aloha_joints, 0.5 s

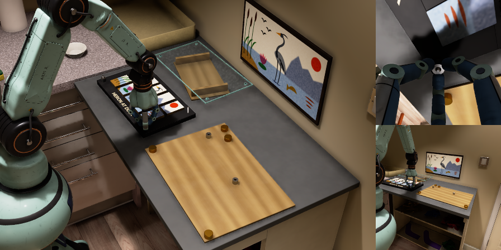R joints -17 17 122 -4 34 65, 370 114 44, 0 0 -100, 71 -70 0, 13, tips 0 -15 146, 13 7 146, -12 7 146. Torso joints 286. Base. Camera 7 -1197 1171, 28 71 -64, 93 -37 0
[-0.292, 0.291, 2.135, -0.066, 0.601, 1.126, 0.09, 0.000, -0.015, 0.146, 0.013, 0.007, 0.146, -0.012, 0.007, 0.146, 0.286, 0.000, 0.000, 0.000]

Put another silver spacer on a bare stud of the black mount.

[-0.293, 0.309, 2.137, -0.070, 0.581, 1.131, 0.00, 0.000, -0.006, 0.141, 0.004, 0.000, 0.141, -0.003, 0.001, 0.141, 0.286, 0.000, 0.000, 0.000]
